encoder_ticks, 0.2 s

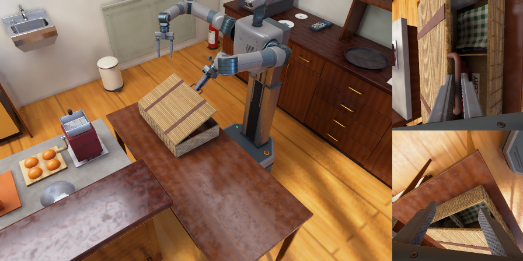R joints 113 87 -105 119 102 -74 -17, 495 -445 290, 26 30 -92, -74 67 0, 79. L joints 104 5 -112 137 -132 89 54, 485 -52 235, 65 -16 -74, -76 -13 -64, 14. Torso joints 800. Base. Camera 1358 1209 1403, -39 -58 -71, -82 57 -1
3339,3042,851,3397,3207,1205,1851,79,3236,2100,777,3609,550,3056,2659,14,800,0,0,2048

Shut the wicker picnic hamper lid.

3338,3042,850,3398,3206,1206,1851,79,3202,2079,738,3615,498,3076,2697,14,801,0,0,2048
